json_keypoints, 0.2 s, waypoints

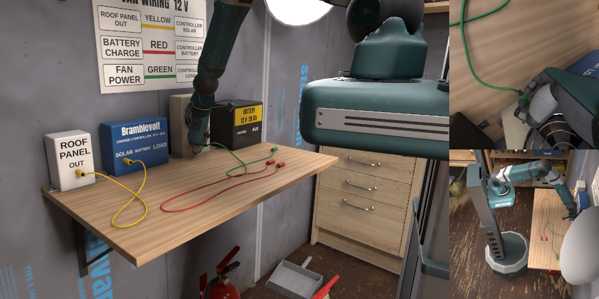R 589 -291 38, 25 -71 -66, 16 71 -69, 3, tips 18 34 106, 19 58 108, 7 46 63. Base. Camera 32 614 322, 44 -85 -27, -89 -46 1
{"arm": {"points": [559.3, -205.9, 117.2, 587.5, -298.7, 45.7, 591.1, -282.5, 29.8], "thumb": [18.3, 33.7, 106.1], "index": [18.5, 57.8, 108.0], "middle": [6.6, 45.7, 62.7]}, "base": [0.0, 0.0, 0.000]}

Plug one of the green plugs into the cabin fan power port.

{"arm": {"points": [563.1, -206.4, 117.2, 591.8, -298.0, 44.5, 595.0, -283.9, 30.7], "thumb": [18.5, 41.0, 102.8], "index": [20.2, 48.7, 102.9], "middle": [6.6, 45.6, 62.8]}}
